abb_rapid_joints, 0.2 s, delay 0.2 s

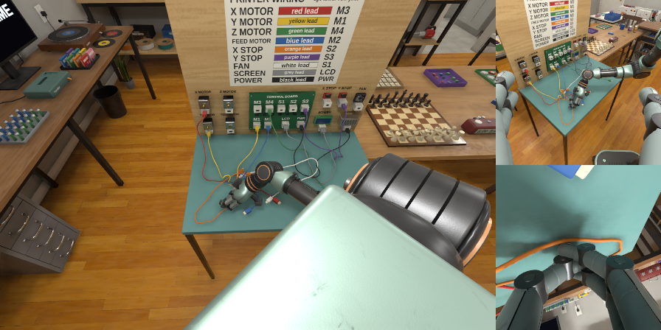R joints -10 27 95 65 -61 -129, 452 -251 21, 39 56 -73, -56 78 30, 0, tips 0 5 139, 12 -12 140, -12 -9 141. L joints -15 146 117 45 66 147, 430 128 554, 0 -96 -29, -100 0 0, 126, tips 0 75 145, 12 -74 147, -12 -74 147. Torso joints 791. Base. Camera 108 -51 746, 45 -42 -78, -68 -73 0
T_ROB_R: MoveAbsJ [-10.3,26.5,94.8,64.7,-61.0,-129.3], vmax, fine, tool0;
T_ROB_R: g_MoveTo 0.0;
T_ROB_R: Set_thumb [0.0,5.3,138.9];
T_ROB_R: Set_index [11.5,-11.6,139.8];
T_ROB_R: Set_middle [-11.5,-8.9,141.2];
T_ROB_L: MoveAbsJ [-14.8,146.3,116.7,44.6,65.9,147.4], vmax, fine, tool0;
T_ROB_L: g_MoveTo 126.1;
T_ROB_L: Set_thumb [0.0,75.1,145.5];
T_ROB_L: Set_index [11.5,-74.1,146.5];
T_ROB_L: Set_middle [-11.5,-74.1,146.5];
Set_torso [791.1];
Set_base [0.0,0.0,0.0];

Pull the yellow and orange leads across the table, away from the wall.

T_ROB_R: MoveAbsJ [-15.2,27.3,99.2,64.8,-59.0,-128.3], vmax, fine, tool0;
T_ROB_R: Set_thumb [0.0,21.7,128.0];
T_ROB_R: Set_index [11.5,-20.5,134.2];
T_ROB_R: Set_middle [-11.5,-21.2,133.3];
Set_base [0.0,-0.1,0.0];
